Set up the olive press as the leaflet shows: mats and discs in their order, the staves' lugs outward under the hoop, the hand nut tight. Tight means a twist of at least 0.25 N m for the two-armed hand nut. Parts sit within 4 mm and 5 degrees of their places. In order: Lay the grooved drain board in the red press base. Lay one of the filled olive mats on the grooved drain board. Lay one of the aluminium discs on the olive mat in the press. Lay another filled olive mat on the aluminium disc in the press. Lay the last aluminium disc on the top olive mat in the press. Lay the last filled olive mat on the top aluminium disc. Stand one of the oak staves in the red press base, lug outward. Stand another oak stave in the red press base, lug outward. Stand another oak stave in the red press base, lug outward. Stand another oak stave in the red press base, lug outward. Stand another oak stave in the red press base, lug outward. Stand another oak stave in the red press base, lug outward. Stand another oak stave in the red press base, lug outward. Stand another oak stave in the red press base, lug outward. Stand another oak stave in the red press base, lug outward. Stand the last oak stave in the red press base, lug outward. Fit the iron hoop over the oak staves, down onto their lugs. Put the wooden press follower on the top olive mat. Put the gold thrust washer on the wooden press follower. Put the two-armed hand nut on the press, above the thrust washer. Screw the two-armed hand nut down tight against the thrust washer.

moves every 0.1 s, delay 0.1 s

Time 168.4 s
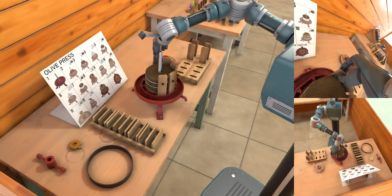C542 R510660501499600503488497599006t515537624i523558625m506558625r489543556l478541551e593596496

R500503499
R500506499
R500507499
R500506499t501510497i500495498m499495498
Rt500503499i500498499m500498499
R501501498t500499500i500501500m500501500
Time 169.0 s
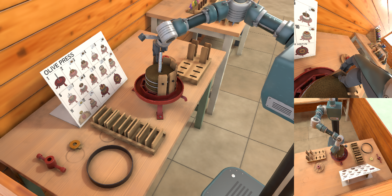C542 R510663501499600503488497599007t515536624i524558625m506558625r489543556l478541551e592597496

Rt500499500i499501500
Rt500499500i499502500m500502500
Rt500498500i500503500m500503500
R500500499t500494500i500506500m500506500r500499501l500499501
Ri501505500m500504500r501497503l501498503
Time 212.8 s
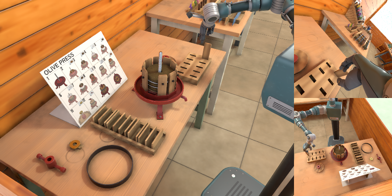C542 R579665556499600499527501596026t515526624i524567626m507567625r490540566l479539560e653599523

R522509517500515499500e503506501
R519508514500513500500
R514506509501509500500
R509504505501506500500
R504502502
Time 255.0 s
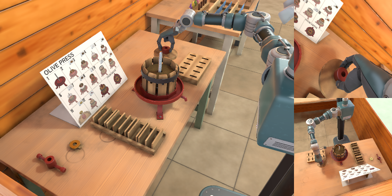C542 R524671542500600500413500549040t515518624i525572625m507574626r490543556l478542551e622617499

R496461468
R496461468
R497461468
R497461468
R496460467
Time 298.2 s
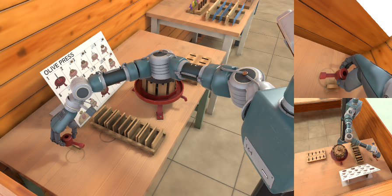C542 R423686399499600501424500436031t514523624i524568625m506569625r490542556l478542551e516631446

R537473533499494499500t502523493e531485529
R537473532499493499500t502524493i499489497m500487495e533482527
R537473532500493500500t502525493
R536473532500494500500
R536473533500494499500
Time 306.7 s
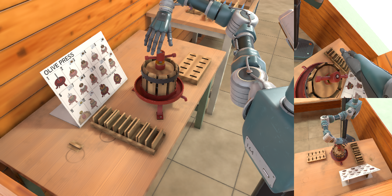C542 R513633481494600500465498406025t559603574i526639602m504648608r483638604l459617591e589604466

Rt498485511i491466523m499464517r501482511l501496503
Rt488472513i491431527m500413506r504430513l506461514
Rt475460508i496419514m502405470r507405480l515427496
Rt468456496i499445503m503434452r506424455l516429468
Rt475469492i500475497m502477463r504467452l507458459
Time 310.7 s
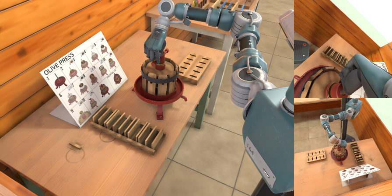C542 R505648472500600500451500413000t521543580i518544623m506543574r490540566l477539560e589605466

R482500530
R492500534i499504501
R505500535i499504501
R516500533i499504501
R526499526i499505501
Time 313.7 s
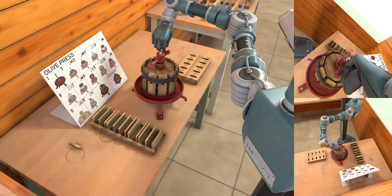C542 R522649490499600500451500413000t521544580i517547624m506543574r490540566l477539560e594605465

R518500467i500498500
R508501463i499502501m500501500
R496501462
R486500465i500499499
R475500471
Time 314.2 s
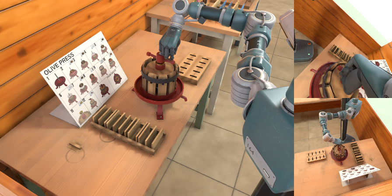C542 R522649473500600501451500413000t521544580i518545623m506544574r490540566l477539560e604603462

R468501479
R463501491i500501500
R462500502
R466500513i500502500
R472500519
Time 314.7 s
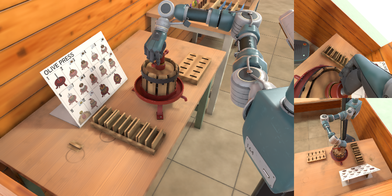C542 R504650473500600500451500413000t521543580i518544623m506544574r490540566l477539560e589605466

R484500515i499503501
Ri499504501
Ri499503501
hold
hold
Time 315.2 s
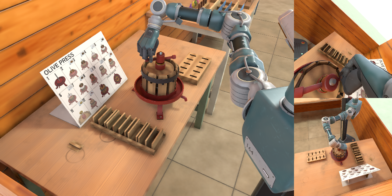C542 R501650476500600500451500413000t521544581i518546624m506544574r490540566l477539560e584606467

hold
R499499514
R499498529
R505499536i500501500
R514500533
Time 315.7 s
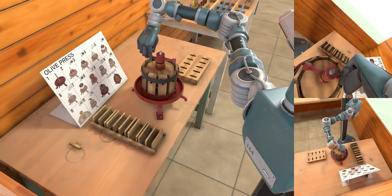C542 R502649486500600500451500413000t521544581i517547624m506544574r490540566l477539560e580606468

R525499526i500502501
R532499517
R537499506
R537499497
R534499485
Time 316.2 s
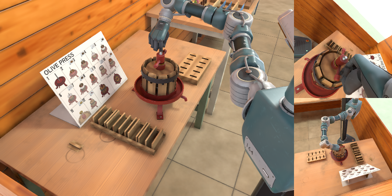C542 R518649493499600500451500413000t521544581i517549625m506544574r490540566l477539560e590605466

R529499476
R519499468
R509500463
R497500462i499501500e512496495
R487500465
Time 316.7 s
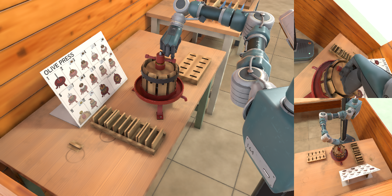C542 R525649476500600501451500413000t521544581i517547624m506544574r490540566l477539560e605603461

R476500471i499501500
R468500479
R463500490
R462500501i499503501
R466500512
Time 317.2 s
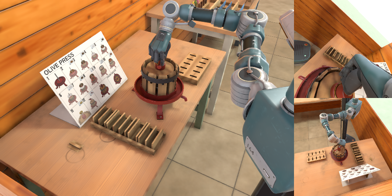C542 R510649470500600500451500413000t521544581i518546624m506544574r490540566l477539560e594604465

R472500520i499504501
R481500521i499504501
R490500519
R496499519i499504501
R500499519i499505501
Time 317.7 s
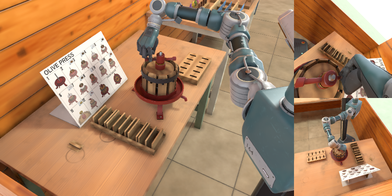C542 R501649481500600500451500413000t521544581i517548625m506544574r490540566l477539560e582606468

R503499519
R506500519i499504501
R509500518i499500500
R511501517i500497499
R509501512i501493498
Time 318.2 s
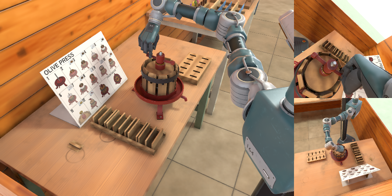C542 R503649489499600499451499413000t521544581i515559627m506544574r490540566l477539560e579606468

hold
Ri501489497
R505502504i502487497
R504502503i502486496
R502502501i502484495
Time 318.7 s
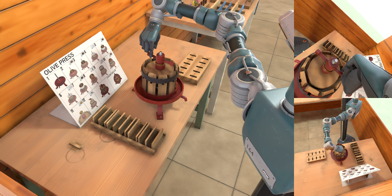C542 R503649490499600499451499413000t521544581i515560627m506544574r490540566l477539560e579606468

R500501497i503481494
R496500490i503480493
R494498483i503481493
R495490479i503484494
R497480479i501493497
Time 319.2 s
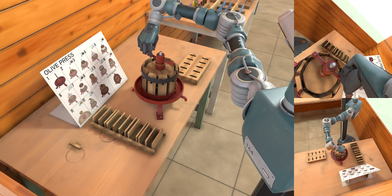C542 R501647483500600500451500413000t521544581i519539621m506544574r490540566l477539560e580606468

R499468483i499503502
R502460489i498508504
R510457490i499508503
R518460488
R527465484
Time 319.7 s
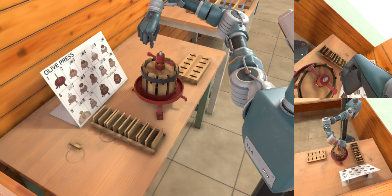C542 R504629478500600501451500413000t521544581i518545624m506544574r490540566l477539560e583604467

R532470482
R527479484i499502501
R518487489
R508494494
hold
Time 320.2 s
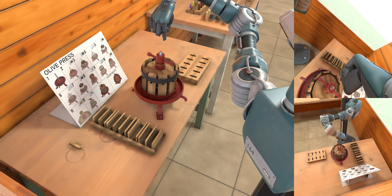C542 R516619471500600500451500413000t521544581i517547624m506544574r490540566l477539560e592602465

Ri500501500
hold
hold
Rt500500508i499509503m500499504r500500501
Rt498492529i499528505m499501520r500498513l501498505
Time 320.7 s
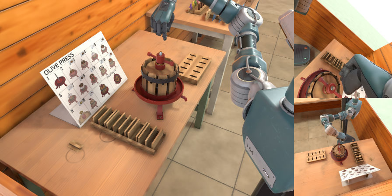C542 R515619471500600500451500413000t521544582i517550625m506544575r490540566l477539560e592602465

Rt495468542i500542503m498522542r499511539l501500526
Rt495449534i503546497m498555545r497547554l497525546
Rt496454516i503529496m499554530r498565541l493560539
Rt498471501i504518496m500538509r499549518l492561519
Rt499488498m500519500r500526501l498543496
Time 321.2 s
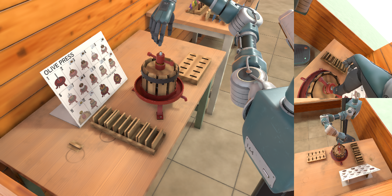C542 R515619471500600500451500413090t515493624i519598626m504597626r488596623l472588609e592602465

Rr500511498l501513495
Rl501507496
hold
hold
hold
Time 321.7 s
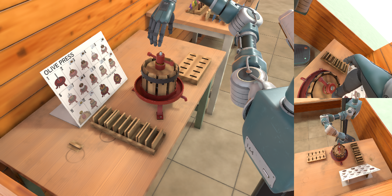C542 R515619471500600500451500413096t515488623i521606624m504606625r488607621l472602603e592602465

hold
hold
hold
hold
hold
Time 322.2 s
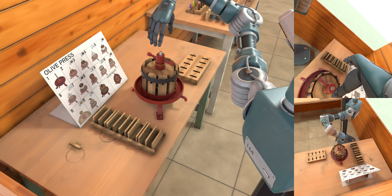C542 R515619471500600500451500413096t515488623i521606624m504606625r488607621l472602603e592602465

done
